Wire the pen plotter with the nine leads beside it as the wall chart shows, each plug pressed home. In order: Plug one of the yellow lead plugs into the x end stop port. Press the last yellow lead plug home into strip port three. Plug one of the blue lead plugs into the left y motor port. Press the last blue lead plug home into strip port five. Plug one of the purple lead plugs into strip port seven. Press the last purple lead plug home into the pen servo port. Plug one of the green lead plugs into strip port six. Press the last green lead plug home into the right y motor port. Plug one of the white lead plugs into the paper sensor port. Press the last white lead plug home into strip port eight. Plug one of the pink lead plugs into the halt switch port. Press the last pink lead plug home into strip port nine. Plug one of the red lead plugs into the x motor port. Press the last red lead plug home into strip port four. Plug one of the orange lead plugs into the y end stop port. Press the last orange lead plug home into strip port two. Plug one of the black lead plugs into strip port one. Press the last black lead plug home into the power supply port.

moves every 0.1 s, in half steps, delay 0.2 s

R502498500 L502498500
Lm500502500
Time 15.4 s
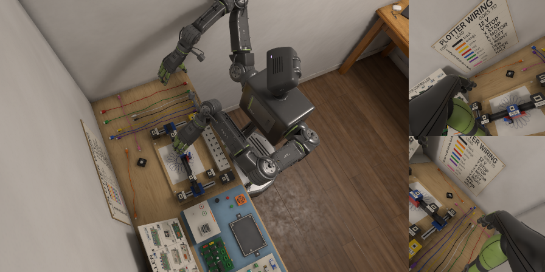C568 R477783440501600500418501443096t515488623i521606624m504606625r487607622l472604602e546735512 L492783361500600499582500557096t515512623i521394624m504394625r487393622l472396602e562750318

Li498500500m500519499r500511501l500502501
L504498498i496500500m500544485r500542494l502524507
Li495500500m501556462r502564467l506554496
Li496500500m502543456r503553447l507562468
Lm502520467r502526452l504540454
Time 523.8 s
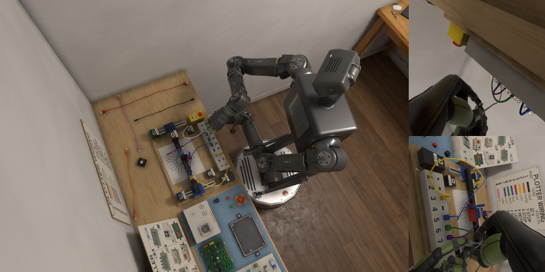C568 R522819394462588528447504415008t515530624i515563626m506544574r490540566l479539559e554803471 L521826396451453427582503443000t515462624i516442625m507455563r490457556l478458551e590829350

R499508498501502497500
R502508499501502497500
R502504499501502497500
R502502499i499501500
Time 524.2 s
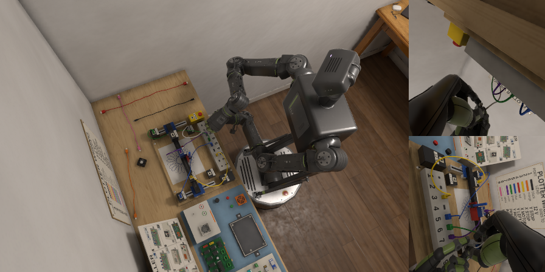C568 R521821394465589530446507416009t515530624i515564625m506544574r490540566l479539559e554804470 L521826396451453427582503443000t515462624i516442625m507455563r490457556l478458551e590829350

hold
hold
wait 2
Rt499504500i500496500
Rt500504500
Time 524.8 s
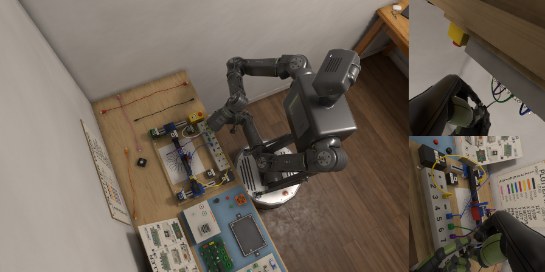C568 R521822394466589530446508416009t515530624i515564625m506544574r490540566l479539559e554804470 L521826396451453427582503443000t515462624i516442625m507455563r490457556l478458551e590829350

Rt500504500i501496500 Lt502488496i502513495
Rt500504500i500495500
Ri501495500
Rt500502500
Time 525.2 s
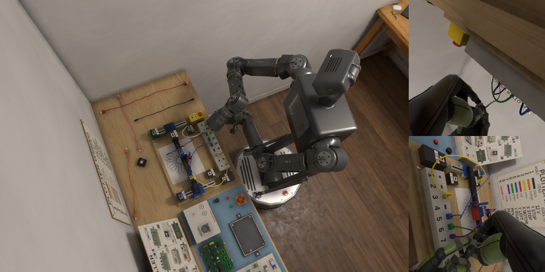C568 R521822394466589530446508416003t515534624i516560625m506544574r490540566l479539559e554804470 L521826396451453427582503443000t515462624i516442625m507455563r490457556l478458551e590829350

Rt500506498i501493498r500500499
Rt501513496i502487495m500500497r500500497l500500498 L503496498
Rt502519494i503481493
Rt502518494i503482493m500500497r500500497l501500497
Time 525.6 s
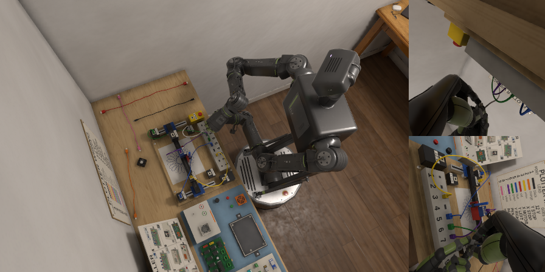C568 R521822394466589530446508416001t515535624i516558626m506544574r490540566l479539559e554804470 L521826396451453427582503443000t515462624i516442625m507455563r490457556l478458551e590829350

Rm500500497r500500497
Rt502518494m500500497l501500498
Rm500500497r500500497l500500498
hold
Rm500500497r500500497l500500498
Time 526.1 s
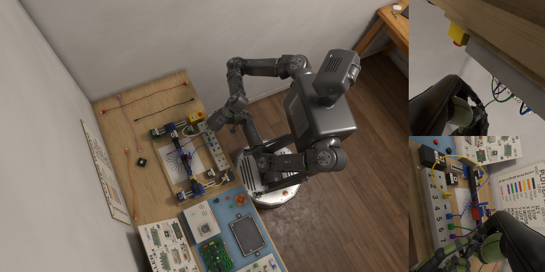C568 R521822394466589530446508416000t515536624i516557626m506544570r491540562l480539556e554804470 L521826396451453427582503443000t515462624i516442625m507455563r490457556l478458551e590829350

Lt501494498i501507498
Rm500500497r499501497l500501498 Lt501500500i500501500
Lt500502500i500498500
Rm500500497l500501498 Lt500504500i500496500
hold
Rm500501498r500501499l500501499
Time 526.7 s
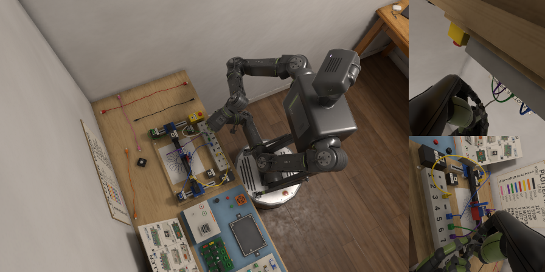C568 R521822394466589530446508416000t515536624i516557626m506544565r490541557l479540552e554804470 L521826396451453427582503443001t515464624i516441625m507455563r490457556l478458551e590829350

Lt500503500m500500502r500501502l500501501
Lt500503500i499499500m500501507r500502506l501502505
Rr500502499 Lm500501505r500501505l500502504
L503500501m499501508r500501503l501502504
Lr500502504l501502503
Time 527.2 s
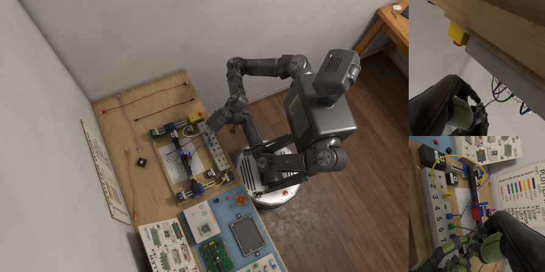C568 R521822394466589530446508416000t515536625i516557626m507545563r490541556l478541551e554804470 L521825396451453427582503443006t515468624i516438625m507455565r490458558l478459552e590829350

Lm500500505l501501503
hold
Lm500500502r500500502
Ll500500501
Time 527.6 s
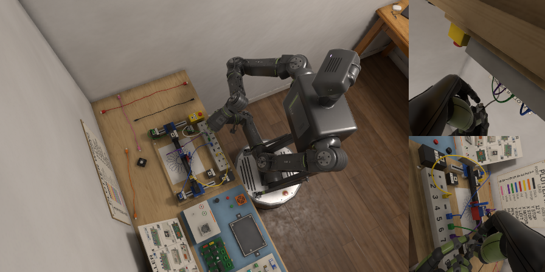C568 R521822394466589530446508416000t515536625i516557626m507545563r490543556l478542551e554804470 L521826396451453427582503443007t515469624i515437625m506457572r490461563l479462557e590829350

R501492497
R500482496 Lr500499501l500500501
R498474497 Ll500499501
R498472497
R498476497 L510496494
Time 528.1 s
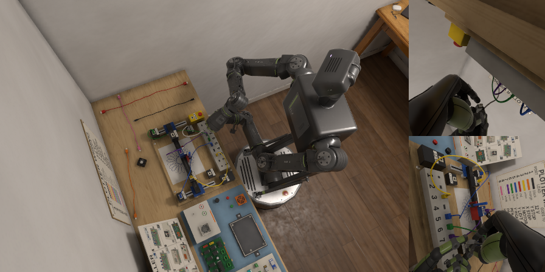C568 R521820394466589530445508417000t515536625i516557626m507545563r490543556l478542551e554803469 L521826396451453427582503443007t515469624i515437625m506457574r490460565l479462559e590829350

R498484497 L526496489
L539494479e519520473
L549492469e525524460
R503498501500498500500 L548484455502500499500
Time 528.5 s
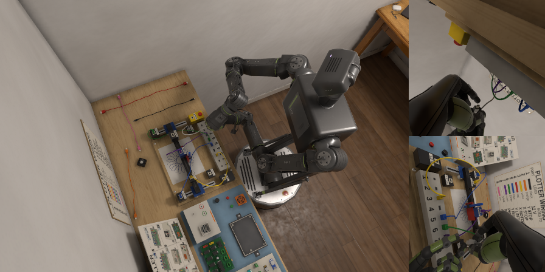C568 R520816394466589530446508416000t515536625i516557626m507545563r490543556l478542551e552801468 L523826395451453427582503443007t515469624i515437625m506457574r490460566l479461560e591830348

R500498504500492500500 L540478441506502494500
R497502507498486501500 L529474436514506485500
R496504509497480502500 L519472438523512472500
R497504511497476502500 L509470445528516465500
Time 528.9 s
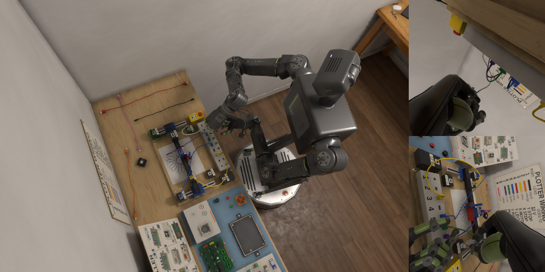C568 R520816394465589529448507415000t515536625i516557626m507545563r490543556l478542551e552801469 L532823386449456427581502442007t515469624i515437625m506457574r490460566l479461560e595835337

R499506510497472502500 L503470447531516463500
R499508510496468505500 L499470447531516463500e506492443
R497510511496466505500 L495470445531516463500e498486443
R497510511495464503500 L492468447531518463500
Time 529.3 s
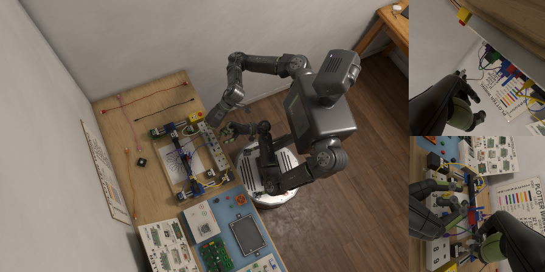C568 R518817396459589521463505407000t515536625i516557626m507545563r490543556l478542551e556801477 L534819374433484427574495433007t515469624i515437625m506457574r490460566l479461560e599836322

R497512511495462503500 L490468448533518462500
R497514511495460503500 L489470451533516462500
R499514510495460503500 L490472452530516461500
R499516510495462503500 L488472453530518461500
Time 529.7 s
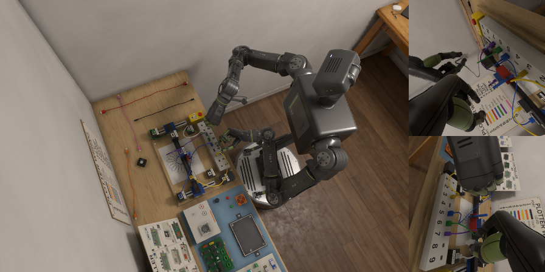C568 R517820398453588506489501401000t515536625i516557626m507545563r490543556l478542551e562801487 L531814363425521437563492423007t515469624i515437625m506457574r490460566l479461560e599832310

R496520509495462503500 L487472454530518461500e480454442
R496524509495462503500 L486472457530516464500e479452445
R498530508495464503500 L485472460529514466500e485462460
R500532507498472504500 L486472462523512472500
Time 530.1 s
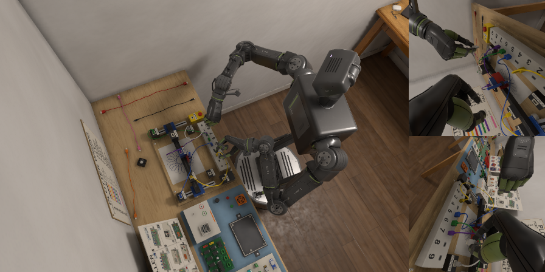C568 R516824400452587488518497402000t515536625i516557626m507545563r490543556l478542551e566799493 L528809354429554455550494414007t515469624i515437625m506457574r490460566l479461560e595825300

R499534505499486503500 L486468464513508483500
R499534503498494501500 L484468470507504491500
R503530501 L483470480
R503524501 L488478488
